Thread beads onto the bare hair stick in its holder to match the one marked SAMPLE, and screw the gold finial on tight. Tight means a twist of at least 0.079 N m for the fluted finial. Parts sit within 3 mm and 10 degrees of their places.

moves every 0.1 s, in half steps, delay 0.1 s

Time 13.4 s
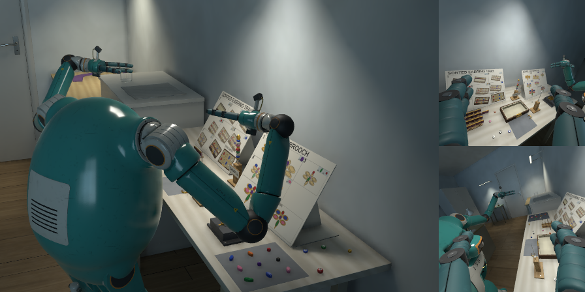C520 R509616637436507576575526561126t500425646i512574647m488574647e524673557 L402605759599508485486489402126t500575645i512426647m488426647e333647710

E424505
hold
hold
hold
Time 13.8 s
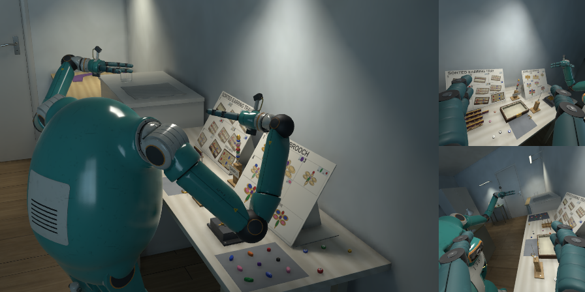C520 R509616637436507576575526561126t500425646i512574647m488574647e524672557 L402605759599508485486489402126t500575645i512426647m488426647e333647710

hold
hold
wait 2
R517500489496500499500t500507500i500493500m500493500 Lt500492500i500508500m500508500
R538502478491500497500t500512500i500488500m500488500 Lt500488500i500512500m500512500
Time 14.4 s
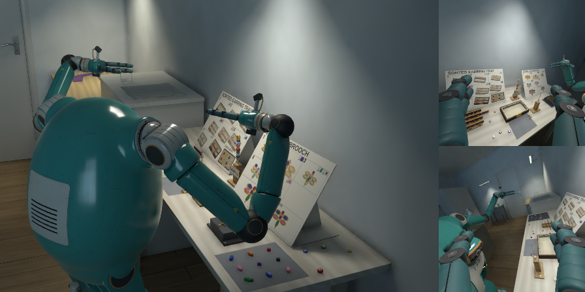C520 R509616637435508576575527561126t500425646i512573647m488573647e525672556 L402605759599508485486489402126t500575646i512426647m488426647e333647710

R557508467484502492500t500511500i500489500m500489500 Lt500489500i500511500m500511500
R570516460479504488500t500509499i500490499m500490499 Lt500491500i500511500m500511500
R571530458474506484500t500507500i500489500m500489500 Lt500493500i500511500m500511500
R566544458471508481500t500506500i500489500m500489500 Lt500494500i500511500m500511500
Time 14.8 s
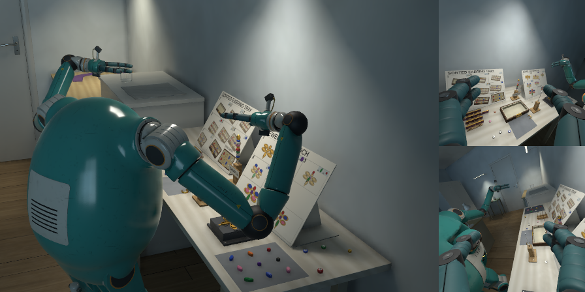C520 R522619629438522575578529556102t500439646i512558647m488558647e529663549 L402605759599508485486489402102t500560646i512442647m488442647e333647710

R559552462471510481500t500506500i500488500m500488500 Lt500494500i500511500m500511500
R553552466471510481500t500507500i500489497m500489497e505458446 Lt500494500i500511497m500511497
R548548468469510480500t500507500i500489492m500489492e505444440 Lt500493499i500511492m500511492
R548542468470510478500t500508500i500487485m500487485e506444449 Lt500492499i500512486m500512486
